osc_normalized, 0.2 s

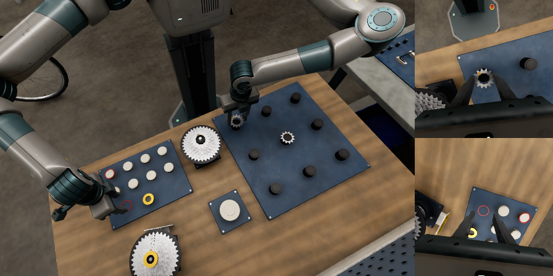R 578 -473 62, 0 1 -100, -97 -26 -1, 54. L 416 37 57, 0 0 -100, 1 100 0, 58. Base. Camera 797 -178 799, -42 9 -90, 33 94 -6

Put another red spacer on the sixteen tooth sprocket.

[0.007, 0.000, -0.083, -0.011, -0.001, 0.000, 0.16, 0.000, 0.000, 0.000, 0.000, 0.000, 0.000, 0.25, 0.000, 0.000, 0.000]
